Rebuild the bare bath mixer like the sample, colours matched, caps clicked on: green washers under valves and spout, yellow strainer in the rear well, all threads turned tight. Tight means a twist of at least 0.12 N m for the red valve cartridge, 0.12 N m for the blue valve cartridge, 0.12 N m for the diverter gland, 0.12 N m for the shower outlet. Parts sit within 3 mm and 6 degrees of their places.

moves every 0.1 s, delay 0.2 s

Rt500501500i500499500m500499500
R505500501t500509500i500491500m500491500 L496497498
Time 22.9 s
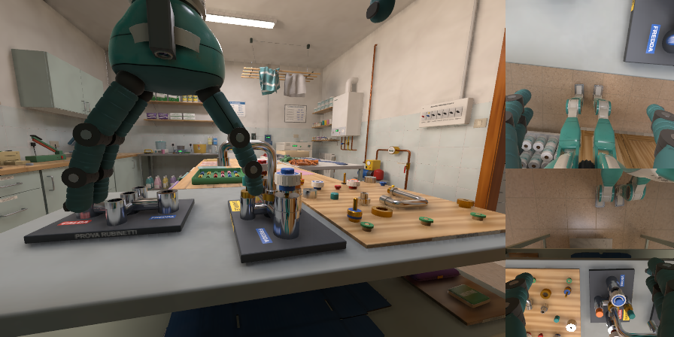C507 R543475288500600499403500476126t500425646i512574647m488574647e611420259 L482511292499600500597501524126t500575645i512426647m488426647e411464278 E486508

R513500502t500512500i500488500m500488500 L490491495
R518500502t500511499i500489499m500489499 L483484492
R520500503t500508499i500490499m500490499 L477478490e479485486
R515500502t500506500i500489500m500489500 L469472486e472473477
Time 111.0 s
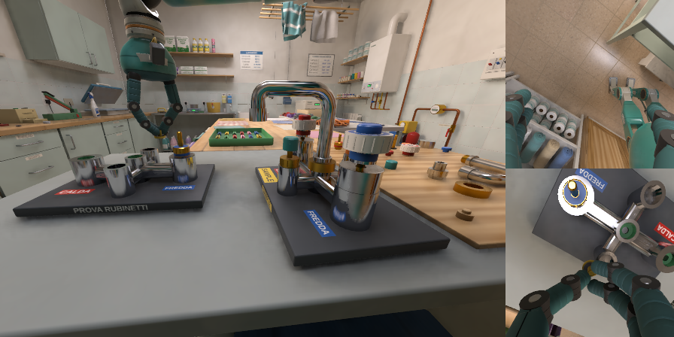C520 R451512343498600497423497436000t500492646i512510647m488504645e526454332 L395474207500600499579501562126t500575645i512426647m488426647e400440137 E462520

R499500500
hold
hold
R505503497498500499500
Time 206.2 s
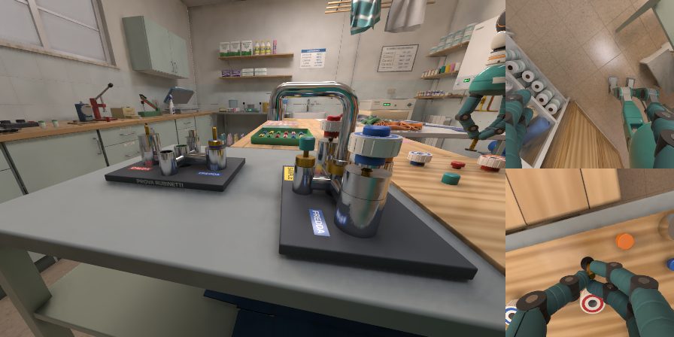C520 R637517359503600499592497461000t500492645i512508647m488503644e626452286 L395474207500600499579501562126t500575645i512426647m488426647e400440137 E462520

R438485490500501501500e500498499
R438486490e498497505
R438485491e495497511
R438486490e493497515
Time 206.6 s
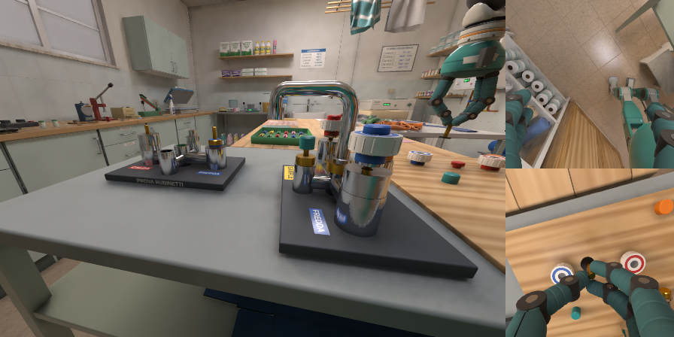C520 R612509355504600499592496461000t500492645i512508647m488503644e627450283 L395474207500600499579501562126t500575645i512426647m488426647e400440137 E462520

R438486490e490496520
R438485490499501501500e488495524
R438486490e484494528
R438485490e480493531
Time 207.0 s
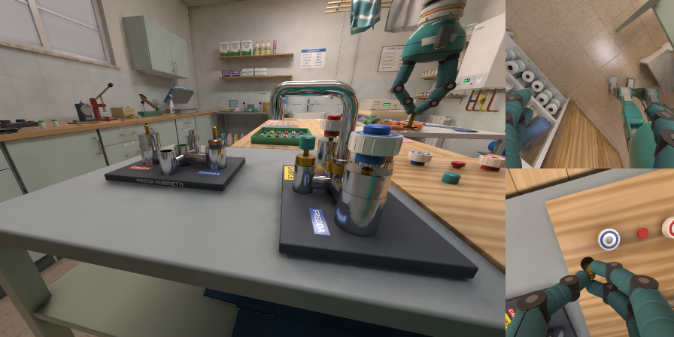C520 R585502351504600499592496461000t500492645i512508647m488503644e624449289 L395474207500600499579501562126t500575645i512426647m488426647e400440137 E462520

R438486490
R438485490
R438487490
R438493490500501501500
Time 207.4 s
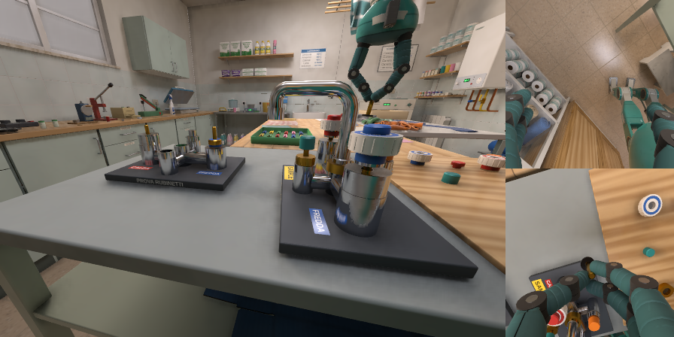C520 R558495347504600499592496460000t500492645i512508647m488503644e615446302 L395474207500600499579501562126t500575645i512426647m488426647e400440137 E462520

R437499490
R437505490t500505498i500490495e454490530
R438510490
R438512490
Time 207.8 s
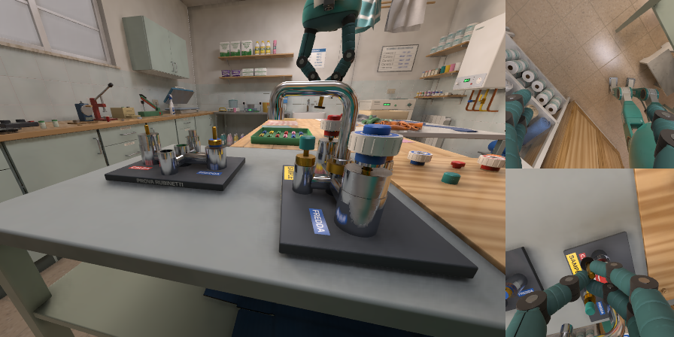C520 R531492342504600499591496459000t500492645i512508647m488503644e599442318 L395474207500600499579501562126t500575645i512426647m488426647e400440137 E462520

R438513490499501501500
R438512490
R438512490
R438513490e440501508
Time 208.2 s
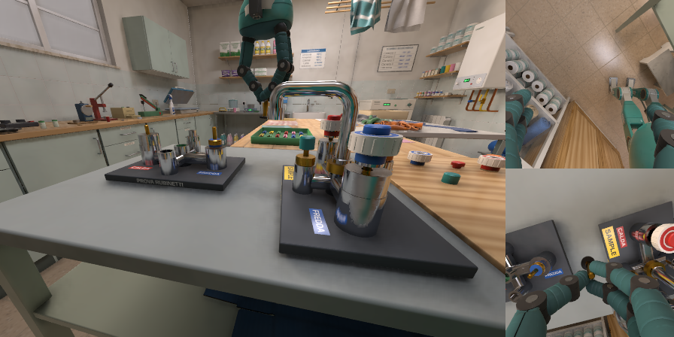C520 R503497338504600498591496459000t500492645i512508647m488503644e575439329 L395474207500600499579501562126t500575645i512426647m488426647e400440137 E462520

R439513490e440500502
R444511490e443505499
R450510491e449507496
R460509493500501501500
